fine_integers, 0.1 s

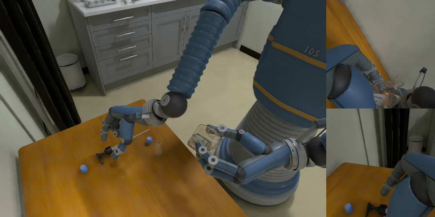R 956 -199 80, 57 3 -82, 6 -100 0, 44, tips 26 27 198, 26 123 199, 11 70 119, -19 65 107. L 713 44 203, 32 -95 -2, -90 -31 29, 39, tips 27 -40 198, 37 -106 199, 7 -105 200, -22 -102 194. Camera 1026 271 679, -40 -61 -69, -84 55 0
95582,-19889,7992,-29771,-876,-9433,4405,2648,2656,19767,2622,12299,19921,1072,7003,11930,-1857,6500,10673,71290,4369,20274,15445,-7902,12258,3895,2702,-4041,19768,3684,-10579,19949,652,-10474,19954,-2159,-10250,19379

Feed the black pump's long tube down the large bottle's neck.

95621,-20302,7411,-29759,-879,-9423,3056,2648,3556,19767,2722,11199,19921,1065,7005,11944,-1855,6500,10685,71294,4362,20307,15427,-7881,12252,2415,2502,-6341,19168,3674,-9274,19622,686,-9773,19731,-2117,-9830,19267
